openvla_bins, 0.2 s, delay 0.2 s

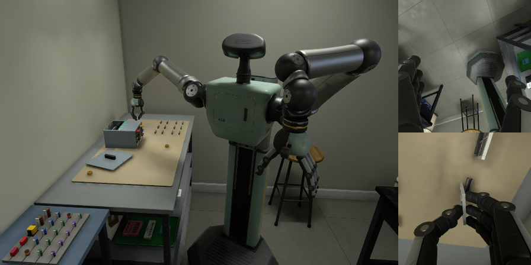R -444 -109 1876, -8 93 37, -96 3 -29, 1, tips 0 -10 145, 23 9 147, 0 8 147, -23 7 147. L 237 126 714, -2 92 39, -83 -23 50, 126, tips 0 76 145, 23 -74 147, 0 -74 147, -23 -74 147. Base. Camera 718, 2 -92 -39

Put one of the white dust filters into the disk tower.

112 104 99 127 137 132 0 128 128 128 128 128 128 128 128 128 128 128 128 128 128 128 128 128 128 255 128 128 128 128 128 128 128 128 128 128 128 128 128 128 128
